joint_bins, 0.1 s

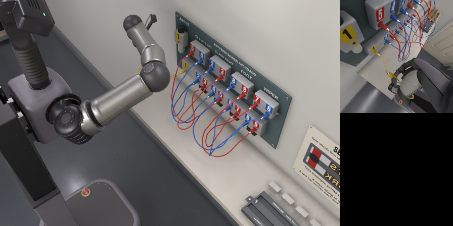R joints 114 21 78 100 95 89 -6, 488 33 249, 29 46 -84, 2 -88 -47, 0, tips 14 29 91, 16 46 92, 5 38 52, -9 36 46. Torso joints 769. Base. Camera -102 -914 1269, 36 52 -77, 80 -60 -4

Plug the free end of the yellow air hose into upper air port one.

127 124 128 114 128 128 118 0 128 128 128 128 128 128 128 128 128 128 128 128 128 128 128 128
